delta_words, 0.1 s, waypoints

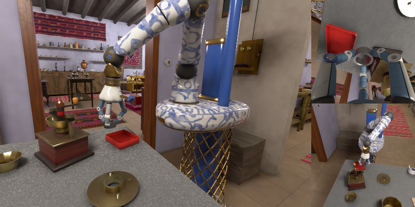R -174 220 626, -9 100 4, -83 -5 -56, 41, tips 0 -28 146, 25 15 146, -25 14 146. Base. Camera 1140, 1 22 98, 100 -4 0

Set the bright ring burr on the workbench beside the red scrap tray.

R left 6 down 95 near 18 tipaway 3 cw 45 tipleft 2 close 15t500516494i480488491m520490491 B500500500
